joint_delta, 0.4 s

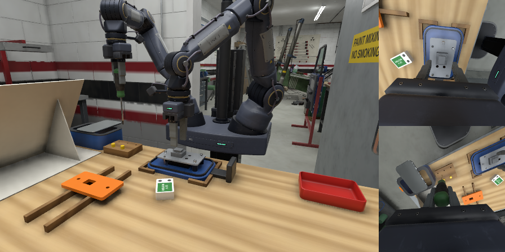R joints 71 10 86 99 -29 86 -142, 378 -269 1142, 1 0 -100, 33 94 0, 29. L joints -40 41 -11 96 -12 54 -50, 428 -9 976, 0 0 -100, -100 -1 0, 52. Torso joints 539. Base. Camera 982 274 1198, -88 -39 -28, -41 91 1

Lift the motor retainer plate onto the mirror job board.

R500500500500500500500471 L509538496512496451499500 B500500500
